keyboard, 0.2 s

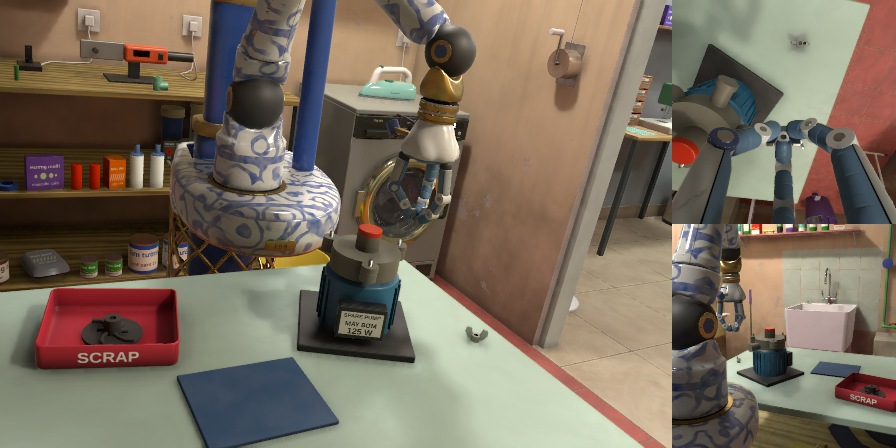R 177 318 936, -1 100 -1, 99 1 12, 10, tips 0 -13 145, 11 5 145, -13 7 146. Base. Camera 486, 5 35 93, 99 -14 0

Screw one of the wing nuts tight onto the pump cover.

> a15 r5 s31 q18 x10 index -1 1 0
